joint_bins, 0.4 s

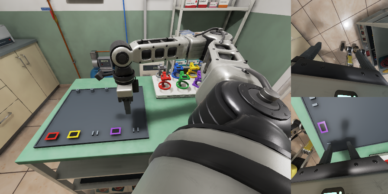R joints 103 77 -101 127 93 -90 9, 336 -302 960, 1 -1 -100, 65 -76 1, 46. L joints -30 124 33 98 118 -84 25, 421 358 1068, 0 0 -100, 0 -100 0, 110. Torso joints 402. Base. Head -55 40. Camera 89 -70 1285, 44 -63 -64, -82 -57 0

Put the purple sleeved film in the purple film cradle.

113 82 124 129 119 146 175 106 128 128 128 128 128 129 128 255 129 128 128 128 128 128
